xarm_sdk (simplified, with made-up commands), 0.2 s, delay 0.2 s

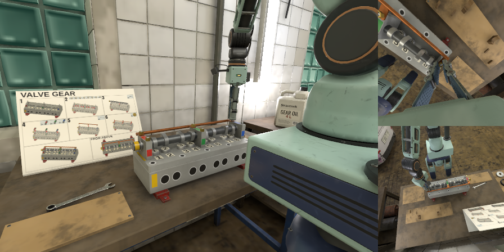R 451 -158 1004, 0 0 -100, 83 -55 0, 12. Base. Camera -89 393 1159, 81 -52 -27, -53 -85 2
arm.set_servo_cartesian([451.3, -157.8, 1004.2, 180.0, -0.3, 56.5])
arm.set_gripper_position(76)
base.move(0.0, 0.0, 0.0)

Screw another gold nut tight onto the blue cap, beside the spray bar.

arm.set_servo_cartesian([450.7, -156.8, 1004.1, 180.2, -0.2, 2.2])
arm.set_gripper_position(47)
